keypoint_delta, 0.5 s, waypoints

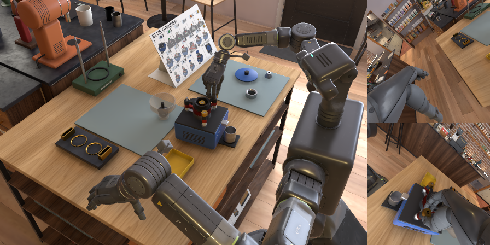R 113 954 1207, 0 100 0, -56 1 -83, 16, tips 15 32 124, 24 63 125, 6 63 125, -10 43 56, -22 42 51. L -169 733 497, 0 100 0, 90 0 -44, 96, tips 15 12 123, 21 -106 124, 4 -106 125, -13 -107 122, -28 -104 102. Base. Camera 1142, -2 68 73, 100 2 0

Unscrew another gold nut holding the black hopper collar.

R501500499468500489528499511t500515495i499493498m500492497r500499500l501499501 L500500500500500500500500500 B500500500
